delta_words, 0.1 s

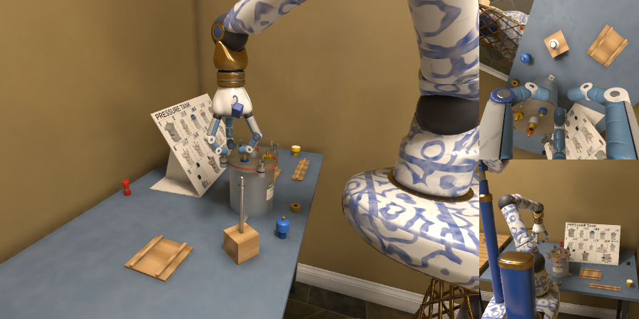R -16 225 593, 1 100 -1, -93 1 36, 30, tips 0 -23 133, 20 11 133, -20 12 133. Base. Camera 453, 0 38 93, 100 0 0

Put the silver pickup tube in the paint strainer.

R right 5 near 23 ccw 25 open 1t500500500i500500500m500500500 B500500500
